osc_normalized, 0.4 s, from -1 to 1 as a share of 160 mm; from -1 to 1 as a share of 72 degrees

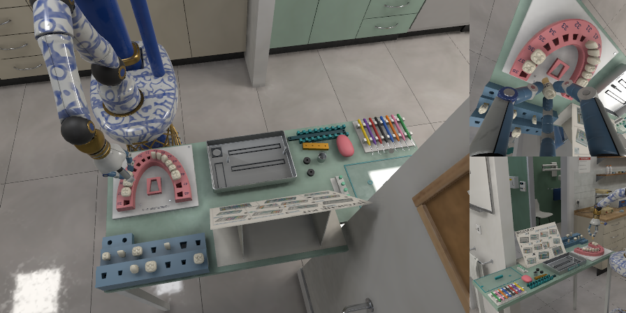R 443 23 147, 3 18 -98, -1 98 18, 19, tips 0 -17 147, 16 9 146, -15 9 147. Base. Camera 944 253 1030, -48 11 -87, 21 98 0

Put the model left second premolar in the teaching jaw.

[-0.264, -0.081, -0.242, 0.006, -0.002, 0.119, 0.94, 0.000, 0.000, 0.000, 0.000, 0.000, 0.000, 0.000, 0.000, 0.000, 0.000, 0.000, 0.000]
